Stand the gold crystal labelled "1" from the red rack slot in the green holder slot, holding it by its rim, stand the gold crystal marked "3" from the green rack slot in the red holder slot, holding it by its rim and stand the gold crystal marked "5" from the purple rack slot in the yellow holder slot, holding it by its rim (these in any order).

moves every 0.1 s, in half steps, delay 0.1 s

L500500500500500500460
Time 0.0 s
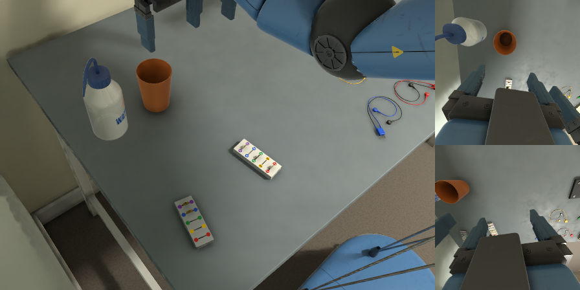C555 R521624420500600500572500570094e595560390 L486624395500600500572500569094e542571337

L508502495500500500460
L517506487500500500460
L532514477500498500500
L545522469
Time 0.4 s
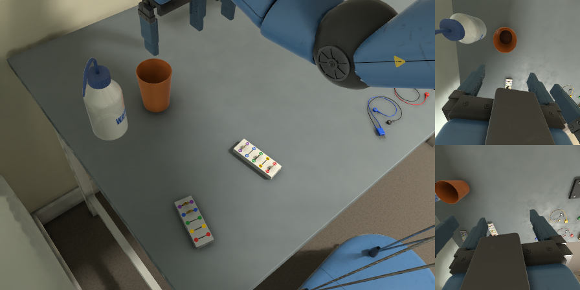C555 R521624420500600500572500570094e595559390 L489625393500600500572500570092e543573336

L558530458500498500460
L569536451500496500464
R501498498 L574542447
L574544447498498499500
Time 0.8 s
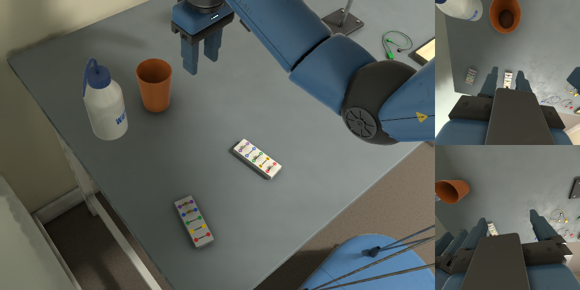C555 R521624420500600500572500570094e595559390 L502632383499600500570500571035e554586327

L573546448498496499500
L573548448
L571550447500498500500
L570550449500496500500
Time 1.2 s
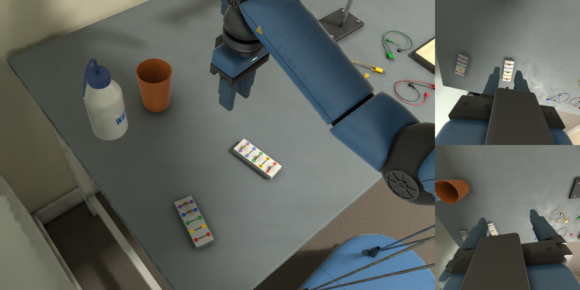C555 R521624420500600500572500570094e595559390 L518643372499600500569500573034e568597313

L568554452
L566560453501498498500
L557562460501496498500
L545558469
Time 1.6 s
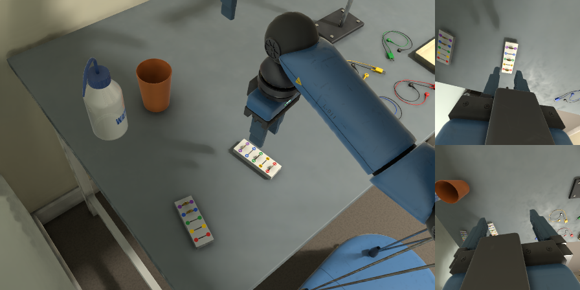C555 R521624420500600500572500570094e595559390 L533655361500600500567500574034e580603299

L529550480498498499500
L515540490
L508528495500498500500
L501518498
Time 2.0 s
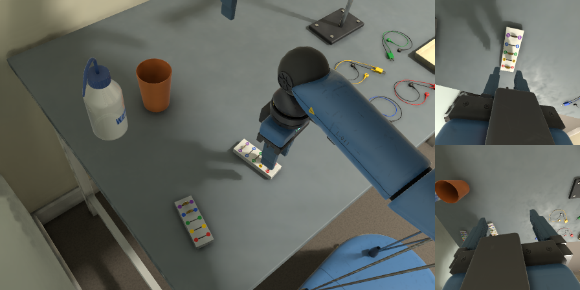C555 R521624420500600500572500570094e595559390 L538665357500600500566500575034e586604293

L500508500
hold
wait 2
L500500500
hold
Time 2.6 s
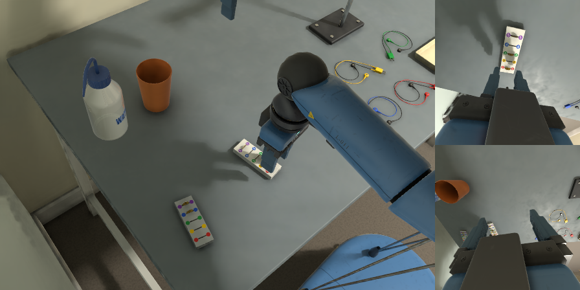C555 R521624420500600500572500570094e595559390 L538667357500600500565500576034e586604293

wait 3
L500508500500500500497
L500516500
L500520500
L500520500
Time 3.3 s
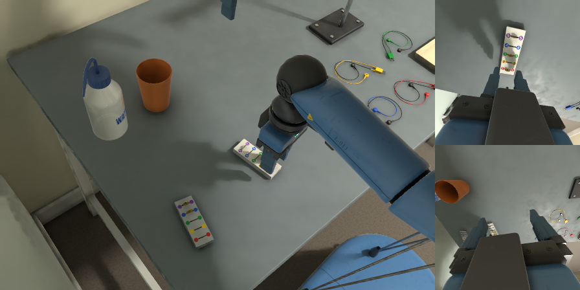C555 R521624420500600500572500570094e595559390 L538669357500600500565500576034e586604293

L500518500500500500497
L500514500500500500497
L500508500
L501504498500500500497
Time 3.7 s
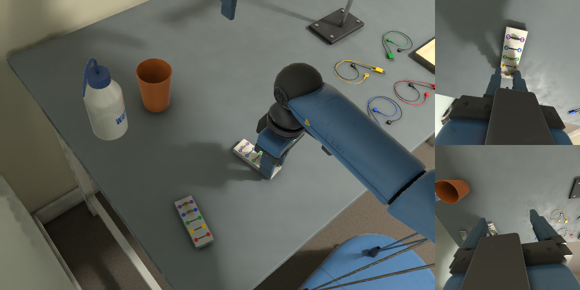C555 R521624420500600500572500570094e595559390 L538673358500600500565500576028e585604294

hold
L500500500500500500497
hold
L500500500500500500497
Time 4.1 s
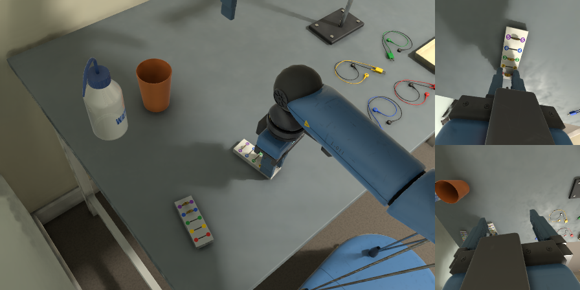C555 R521624420500600500572500570094e595559390 L538674357500600500565500576022e585604294

hold
L503500499500500500497
hold
L500500500500500500497
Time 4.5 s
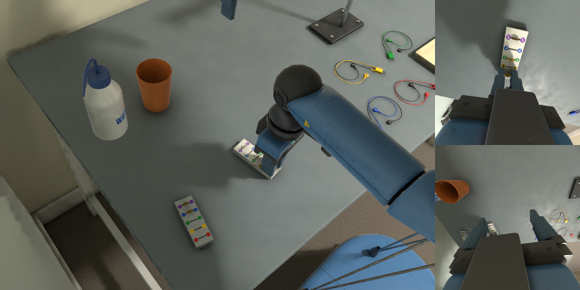C555 R521624420500600500572500570094e595559390 L538674357500600500565500576016e585604294

hold
L500500500500500500497
hold
hold
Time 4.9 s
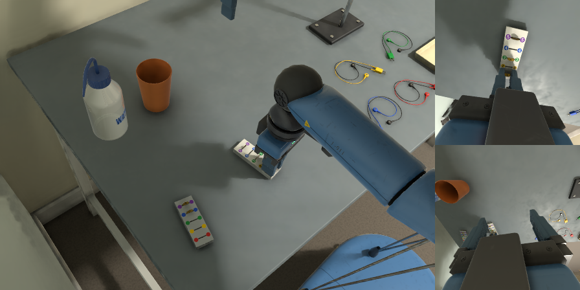C555 R521624420500600500572500570094e595559390 L538674357500600500565500576013e585604294

hold
L500496500
L500490500
L498480499
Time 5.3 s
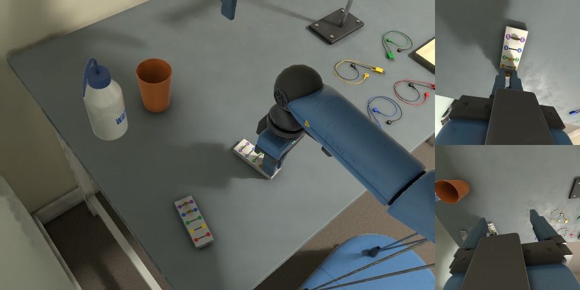C555 R521624420500600500572500570094e595559390 L538673358500600500565500576013e585604294

L494472494
L478470482500504500500
L460474466500510500500
L442480453500516500500
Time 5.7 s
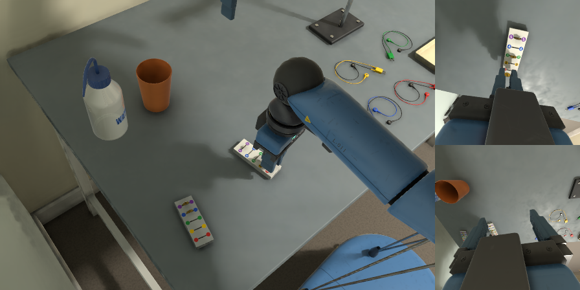C555 R521624420500600500572500570094e595559390 L536668356500600500566500575013e586604293

L431486444500518500500
L426492441500518500500
L426496441499518502500
L426500441499520502500
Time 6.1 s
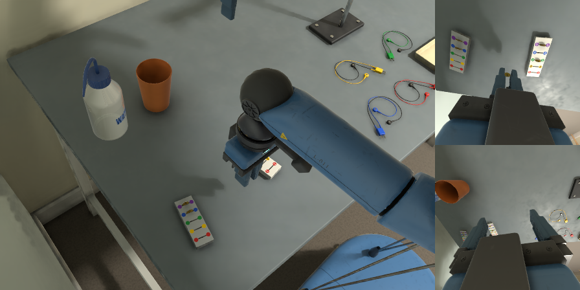C555 R521624420500600500572500570094e595559390 L522665344501600501575499566013e583604293

L427502442499520502500
L436508447499518502500
L447510456499518502500
L463514468499516502500
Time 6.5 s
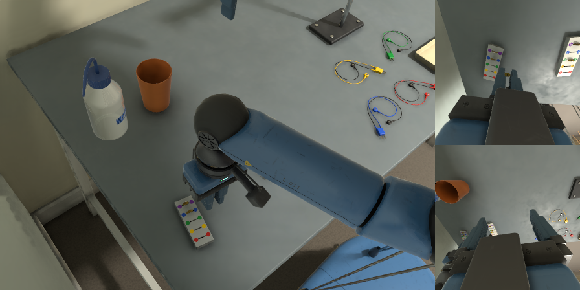C555 R521624420500600500572500570094e595559390 L506666332500600501584500554013e577603294

L475514480499512502500
L489514491
L497510498500502500500
hold
